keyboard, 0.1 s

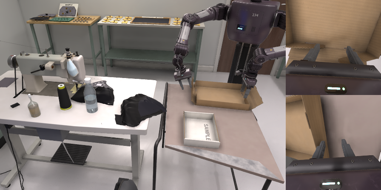R 301 765 1301, 37 93 -6, -91 37 17, 46. L 682 783 1241, -9 100 -2, 15 3 99, 76. Base. Camera 1528, 0 54 84, 100 0 0

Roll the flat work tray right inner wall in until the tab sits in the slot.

L> r5 s2
